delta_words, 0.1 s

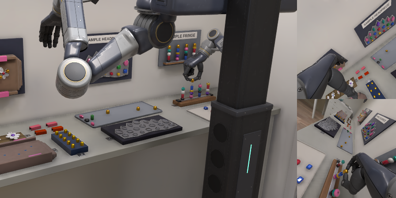R 229 511 1855, -5 100 -2, -89 -5 -45, 4, tips 18 33 106, 18 59 108, 6 44 64, -10 42 57, -22 41 52. L -284 285 1377, 0 100 0, 57 0 -82, 96, tips 15 12 123, 21 -106 124, 4 -106 125, -13 -107 122, -28 -104 102. Base. Camera 1434, 2 31 95, 100 -6 0

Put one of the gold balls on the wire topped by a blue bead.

R left 1 down 12 away 1 close 4t499503498i501495498m500500499r500501499l500501499 L right 0
